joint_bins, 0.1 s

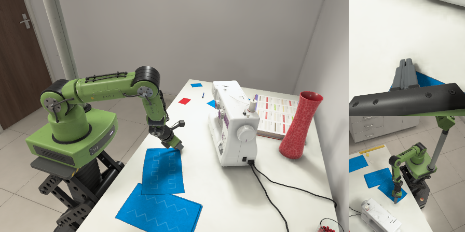R joints -14 72 18 113 -5 -31 138, 383 278 25, 32 47 -82, 83 -56 0, 1. Torso joints 260. Camera 656 -521 788, -29 77 -56, 94 35 0

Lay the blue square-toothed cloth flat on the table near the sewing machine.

127 130 128 125 129 129 129 0 128
